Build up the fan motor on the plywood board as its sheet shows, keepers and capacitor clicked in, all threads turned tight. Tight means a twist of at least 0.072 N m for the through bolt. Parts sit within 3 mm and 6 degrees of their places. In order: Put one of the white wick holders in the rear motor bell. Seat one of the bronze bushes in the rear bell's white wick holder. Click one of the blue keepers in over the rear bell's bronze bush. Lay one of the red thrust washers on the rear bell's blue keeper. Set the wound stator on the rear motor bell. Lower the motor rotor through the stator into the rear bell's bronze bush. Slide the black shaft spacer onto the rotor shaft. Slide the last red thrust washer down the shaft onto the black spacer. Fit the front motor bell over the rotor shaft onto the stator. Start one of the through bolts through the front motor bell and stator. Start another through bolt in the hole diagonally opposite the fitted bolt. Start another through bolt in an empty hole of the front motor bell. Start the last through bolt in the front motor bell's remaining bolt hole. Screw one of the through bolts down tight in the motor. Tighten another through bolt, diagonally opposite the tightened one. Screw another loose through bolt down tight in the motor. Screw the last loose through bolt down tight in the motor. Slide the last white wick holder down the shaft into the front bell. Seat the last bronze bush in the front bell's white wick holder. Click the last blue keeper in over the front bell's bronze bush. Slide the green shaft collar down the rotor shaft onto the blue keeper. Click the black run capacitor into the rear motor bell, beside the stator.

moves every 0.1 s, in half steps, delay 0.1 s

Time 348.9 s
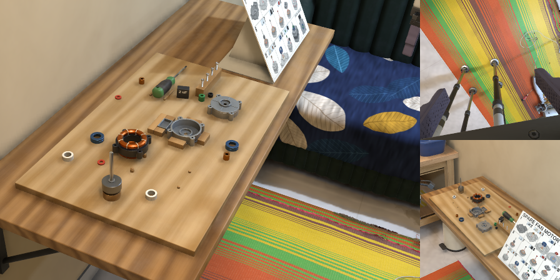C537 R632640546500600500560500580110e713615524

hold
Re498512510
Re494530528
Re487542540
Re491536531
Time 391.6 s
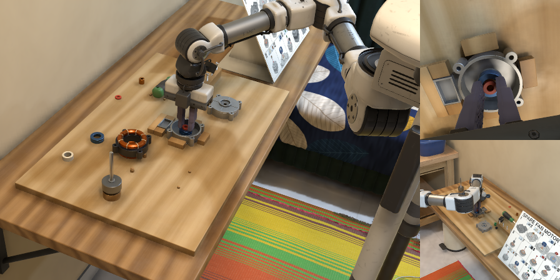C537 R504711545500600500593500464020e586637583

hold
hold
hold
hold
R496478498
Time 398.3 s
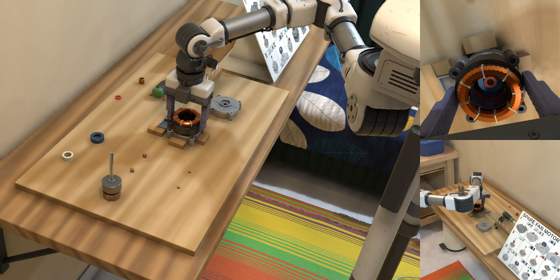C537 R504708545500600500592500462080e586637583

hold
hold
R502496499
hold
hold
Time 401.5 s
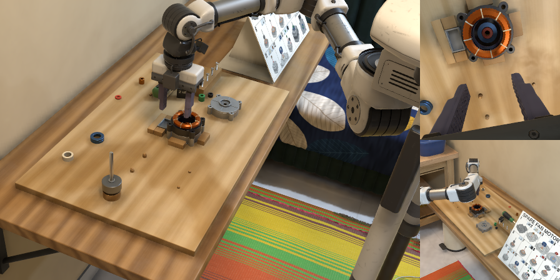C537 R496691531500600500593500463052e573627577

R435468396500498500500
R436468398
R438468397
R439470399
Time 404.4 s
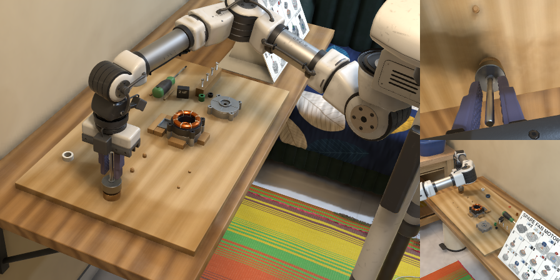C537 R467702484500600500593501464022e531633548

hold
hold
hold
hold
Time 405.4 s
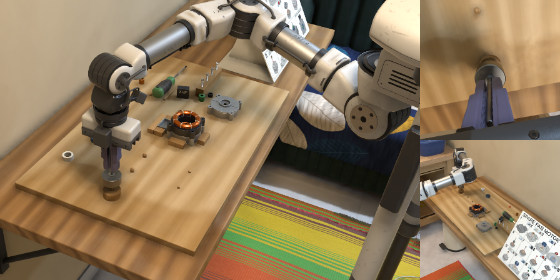C537 R467696484500600500593501464008e531631548

R530446547
R544462572
R557472594
R565476608
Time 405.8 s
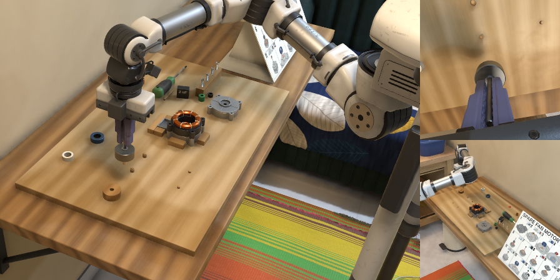C537 R474686496499600500593501464008e540625555

R570480612
R570480612
R570480612
R570482612499502498500
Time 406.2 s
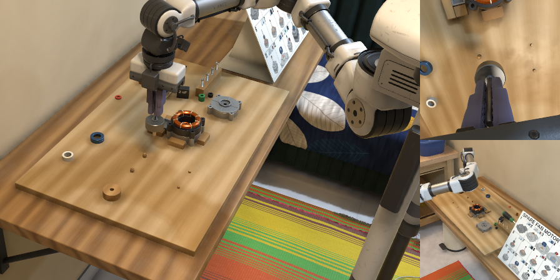C537 R488681519499600500593501464008e560622570

R567490607
R559498598
R544516572
R527530547
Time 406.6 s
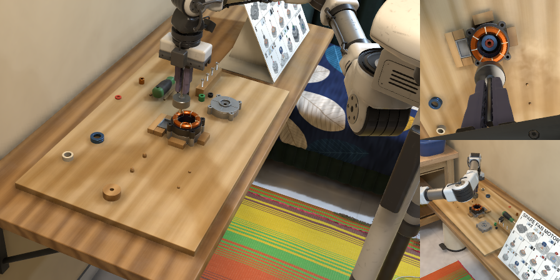C537 R501680541499600500593501463008e582624579

R513542523
R506548510
R502546503
R501540502
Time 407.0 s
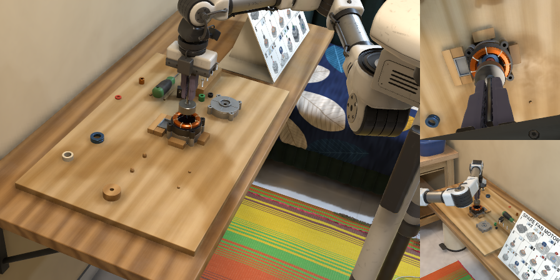C537 R504690545500600500593500464008e588628581

R499524498
hold
hold
hold
R500504500
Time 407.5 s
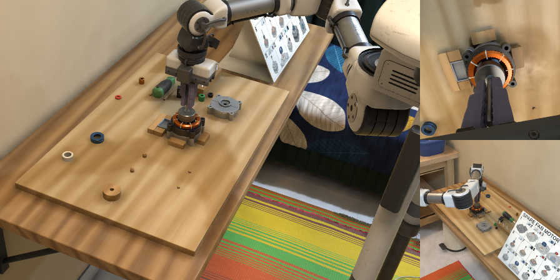C537 R504694545500600500593500463008e587631582

R502508499
R502510499
R500508500
R500508500
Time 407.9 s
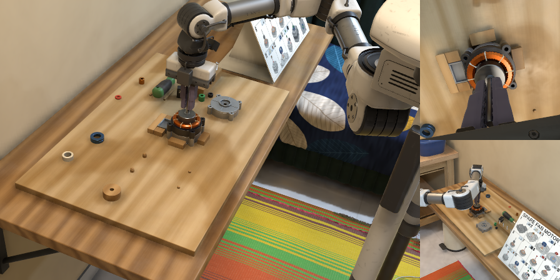C537 R504696545500600500593500464008e587631582

R500506500
hold
hold
hold
R500510500
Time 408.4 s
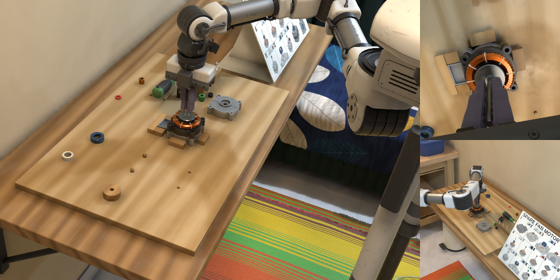C537 R504697545500600500593500464008e587632582

R500520500
R499520498
R500514500
hold
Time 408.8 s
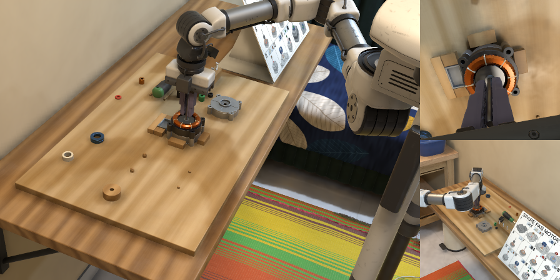C537 R504701545500600500593500464008e587634582

hold
hold
R500502500500500500510
hold
hold
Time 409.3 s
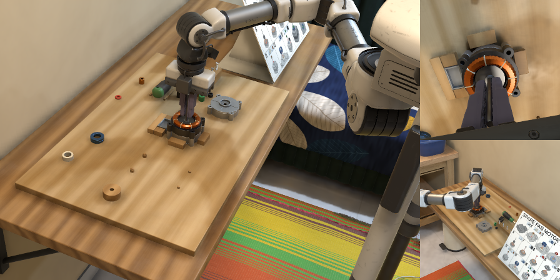C537 R504701545500600500593500464011e587634582

hold
hold
hold
R500478500
R500456500
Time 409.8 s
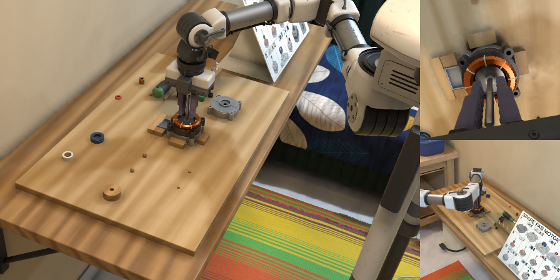C537 R504701545500600500593500464018e587634582

R500440500
R502436499
R500432500
R501434502500502500504
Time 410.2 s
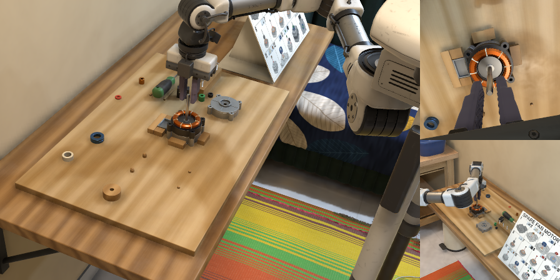C537 R504688545499600500593501464018e588629581

R506442518500514500500
R513458534500530500500
R517484546499540498500
R519510553500548500500
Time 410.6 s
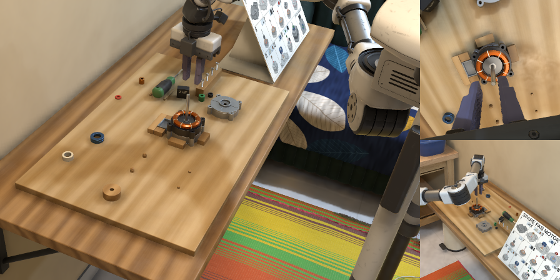C537 R506678550499600500587501451022e591623580

R523530568500560500500
R528540581500572500500
R533548594500584500500
R536552602500590500500
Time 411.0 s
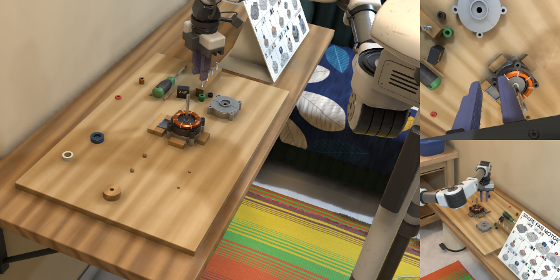C537 R511684565500600500555500417022e599623581

R535552600500588500500
R532548592500584500500
R526542573502576499500
R518538554503566501500
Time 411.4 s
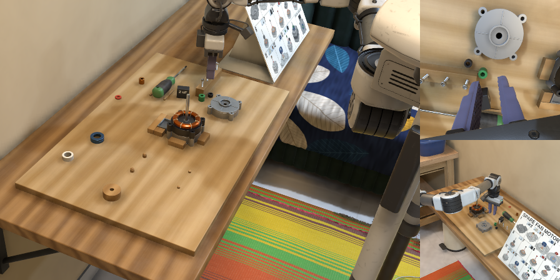C537 R518695585500600499494499400022e608626581

R512538537503540501500
R511540526
R505540516
R502538508
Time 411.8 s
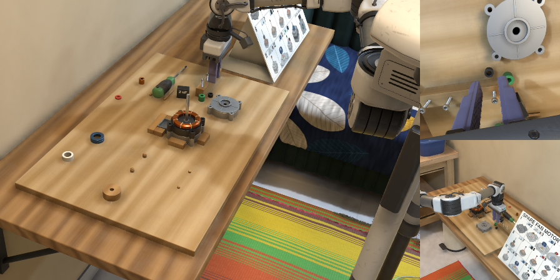C537 R520703593500600500471500404022e609629582

R501524502
hold
R500500500
hold
R500502500
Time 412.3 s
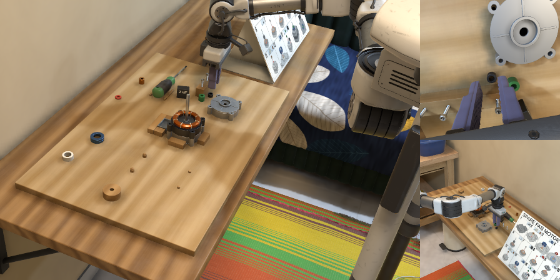C537 R521707593500600500471500404022e609631583

R497512499
R496526498
R499530498
R500528500
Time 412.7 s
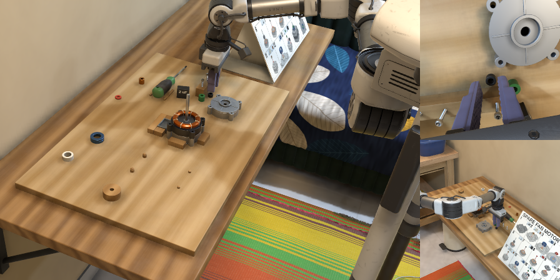C537 R520711593500600500471500404022e609633583

R500524500
R500520500
R500512500
hold
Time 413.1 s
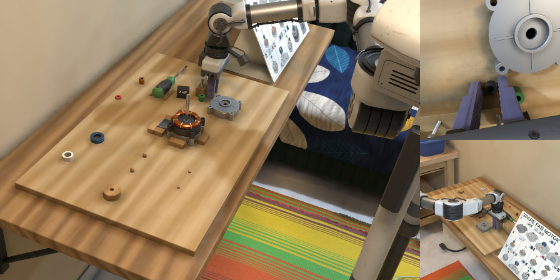C537 R520715593500600500471500404022e608635583

hold
R500500500500500500478
hold
hold
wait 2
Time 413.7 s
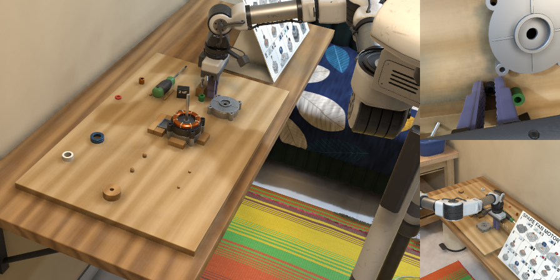C537 R520716593500600500471500404014e608635584

hold
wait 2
R500478500
R499456498
R500440496
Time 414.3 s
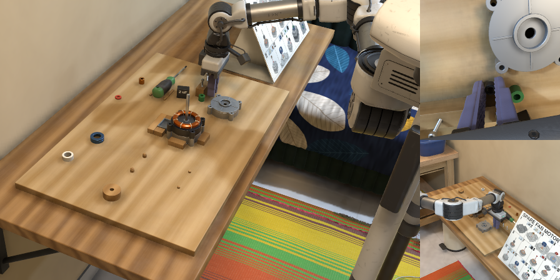C537 R520713593500600501471500404014e608635583

R497436490500498500500
R493438481499486498500
R489444465499470498500
R481446444500446500500
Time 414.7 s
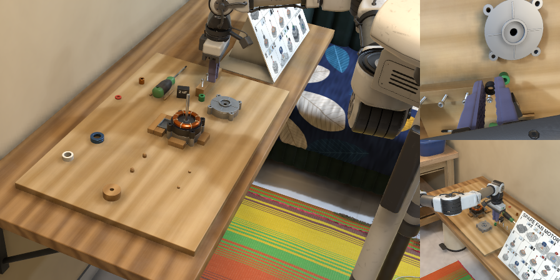C537 R519700590500600501478501402014e609628582

R472444424498426501500
R469440410499412498500
R466438402499408498500
R465438400500408500500
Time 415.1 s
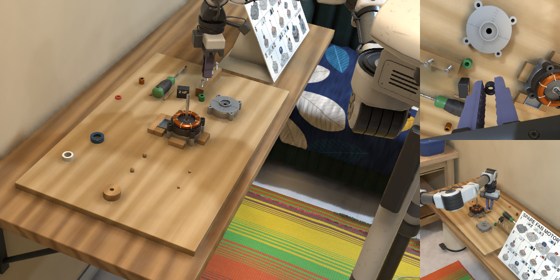C537 R514688573500600501533501405014e605624581

R467440403498410501500
R472448415499418498500
R476460431499430498500
R481480447500446500500
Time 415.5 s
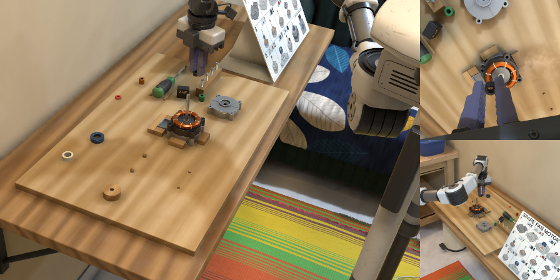C537 R508676554500600501582500443014e596621580

R486502460498462501500
R491522473500480500500
R494532485500492500500
R497524495
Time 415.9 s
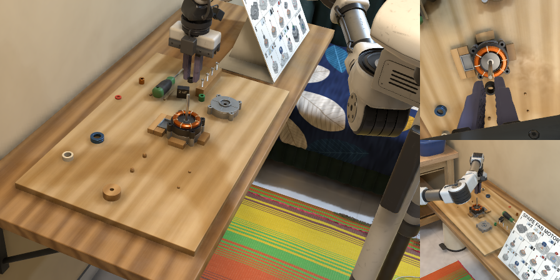C537 R505677546500600501593500464014e590622580

hold
hold
hold
R500514500
R498526501
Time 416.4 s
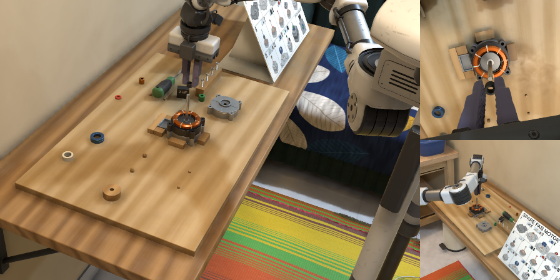C537 R505679546500600500593500464014e589624580

R497528499
R499520498
R500514500
R500512500
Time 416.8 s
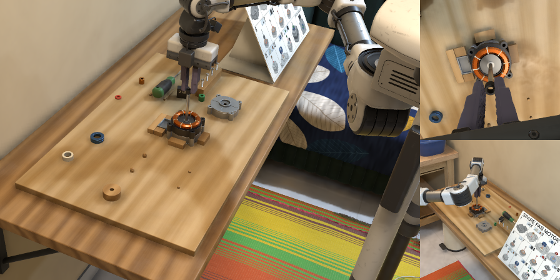C537 R504684546500600500593500464014e589626581

hold
hold
hold
R500518500
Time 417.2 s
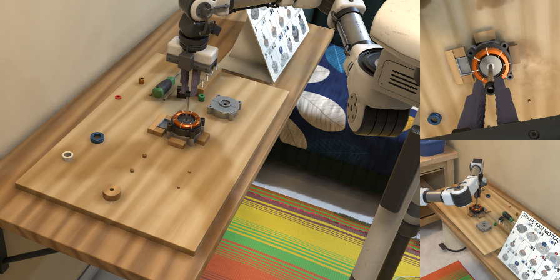C537 R504686546499600500593501464014e589627581

R500538500
R500550500
R500550500
R502550499
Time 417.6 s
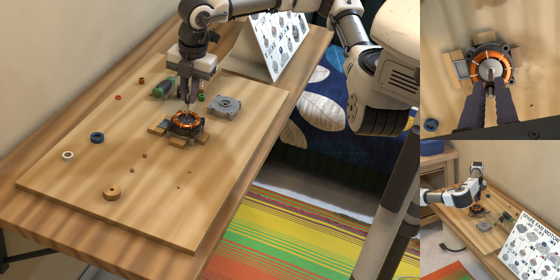C537 R504692546500600500593500464014e588629581

R500546500
R500534500
R501522502
R501510502
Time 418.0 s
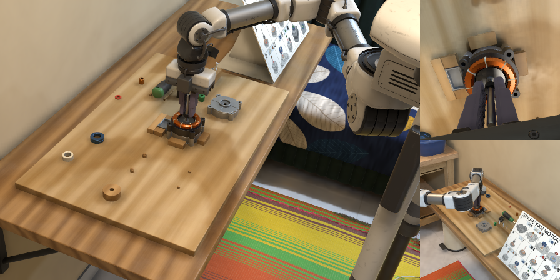C537 R504701546500600500593500464014e587634582

R500504500
hold
hold
R500500500500500500510
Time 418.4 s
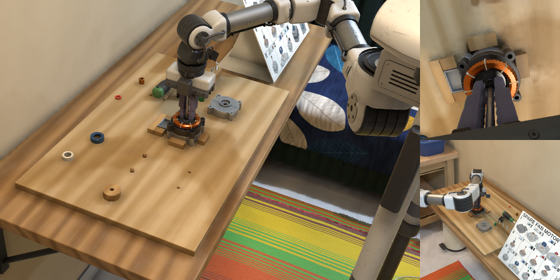C537 R504703546499600500593501464014e587635583

R500500500500500500508
hold
hold
hold
hold
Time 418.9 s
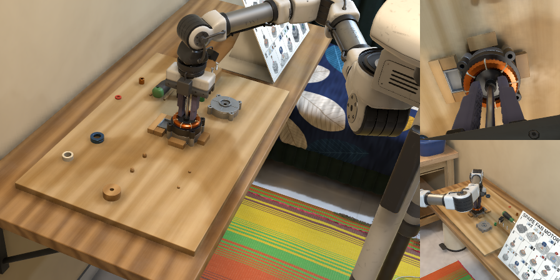C537 R504703546499600500593501464022e587635583

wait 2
R500478500
R500456500
R500438500
R500432500
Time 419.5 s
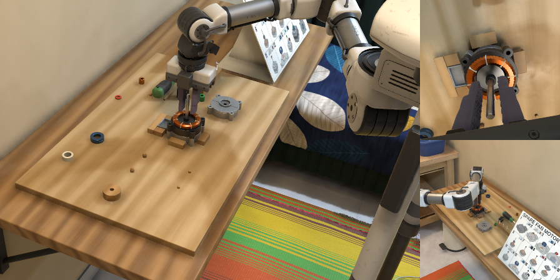C537 R504697546499600500593501464022e588632582

R498430501
R497432502499500498511
R485438511
R467450523
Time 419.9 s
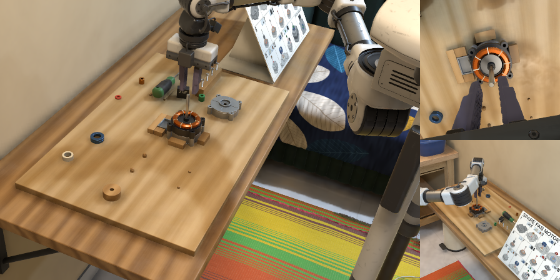C537 R504682547500600500593500464022e589626580

R442482543
R418516559
R409544566
R408554565
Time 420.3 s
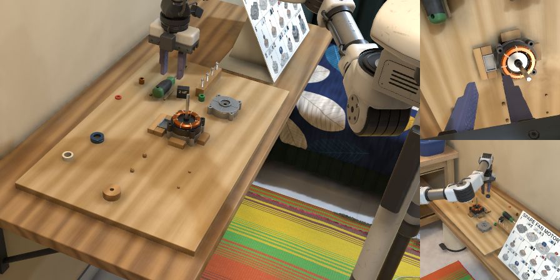C537 R490680556500600499593499464033e580625579

R408560565
R409560566
R412558564
R417556560
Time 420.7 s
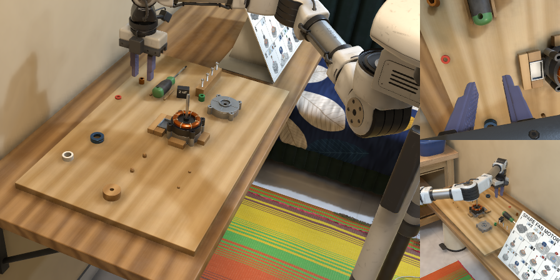C537 R471692570501600499593499464033e564634575

R431550549
R448544537
R465540527
R478542517
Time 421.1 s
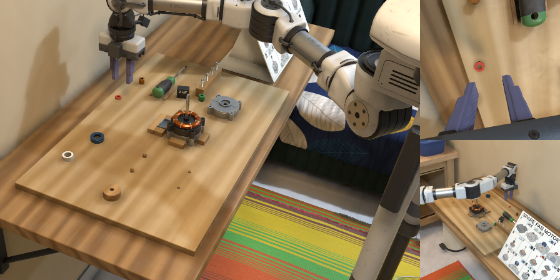C537 R458702579501600499593499464033e549642568

R485544511
R492542507
R497526502
R498510501
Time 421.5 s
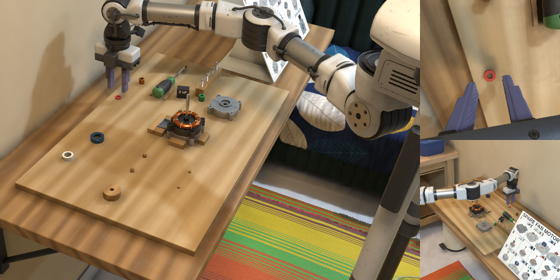C537 R455710581500600499593499464033e544647565

hold
hold
R503514501
R503526501
R503530501
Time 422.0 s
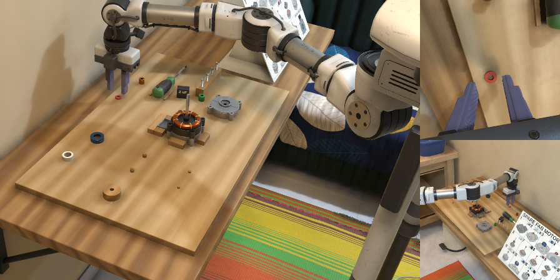C537 R455712581500600500593500464033e545648565

R500524500
R500514500
hold
hold
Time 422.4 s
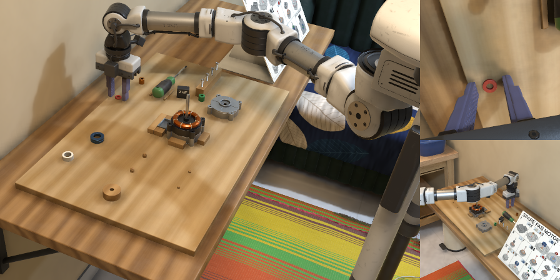C537 R456717581500600500593500464033e545651565

R500500500500500500468
hold
hold
hold
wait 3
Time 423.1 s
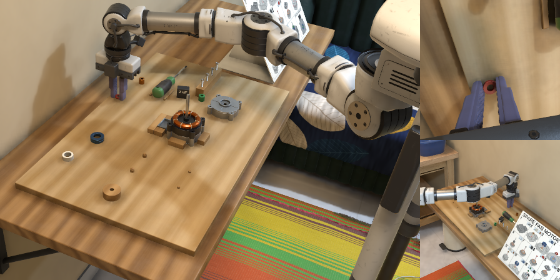C537 R456717581500600500593500464017e545651565

hold
R503476498
R511452491
R526440481
R543440471500502500500
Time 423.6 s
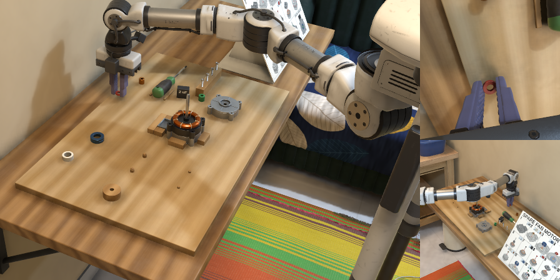C537 R457712580500600500593500464017e546648566

R564438454
R579434441
R588430433
R592428431
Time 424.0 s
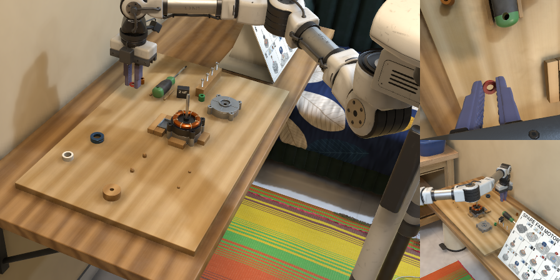C537 R469699571499600501593501463017e560639574

R592430431
R590430432
R587434436
R581440440
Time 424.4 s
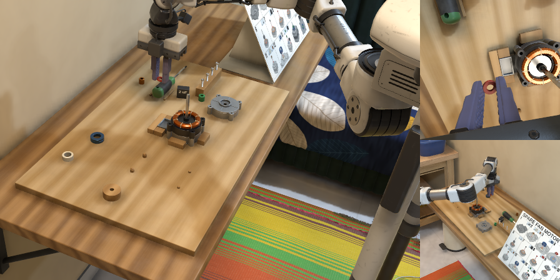C537 R488684557499600501593501463017e577628579

R564462451
R548486463
R531514478
R516530488
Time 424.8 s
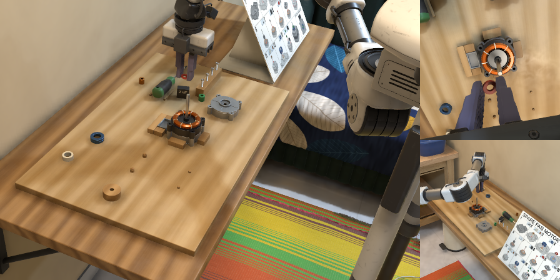C537 R502676547499600500593501463017e587622579

R506526494
hold
hold
hold
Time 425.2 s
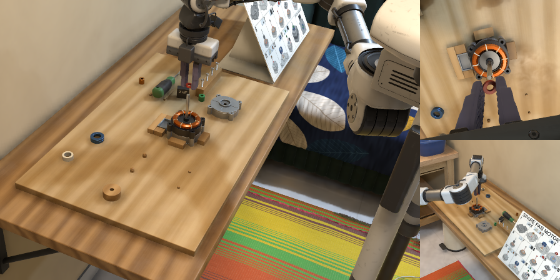C537 R504680545500600500593500463017e588624580

R499514503
R499528503
R500530500
R499522498
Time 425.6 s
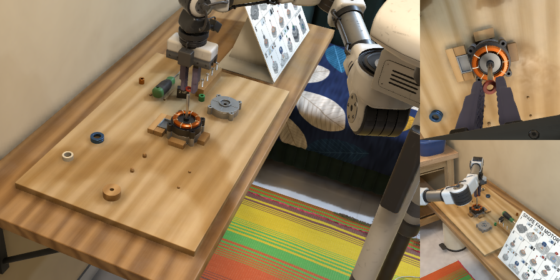C537 R504684546500600500593500463017e588625580

R500516500
R500512500
hold
R500502500
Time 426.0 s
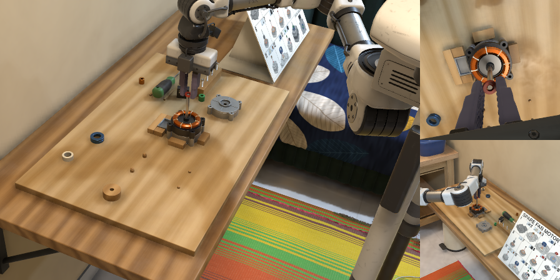C537 R504687545500600500593500463017e588627581

hold
hold
R500518500
R500536500
R500546500
